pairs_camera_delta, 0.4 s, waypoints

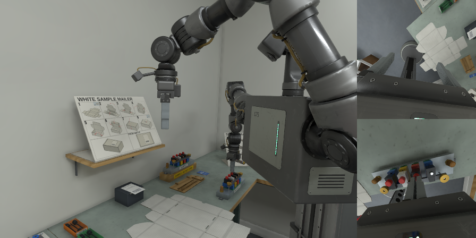R 351 331 1363, -4 99 12, 58 -8 81, 3. L -42 9 635, -3 99 12, -8 -12 99, 110. Camera 605, 3 -99 -12

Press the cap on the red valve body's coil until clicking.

R: position x=-1 y=+7 z=+1 rotation rx=-0.2 ry=-0.2 rz=+0.0 grip=+3 | L: position x=-1 y=+0 z=+0 rotation rx=+0.0 ry=-0.1 rz=+0.0
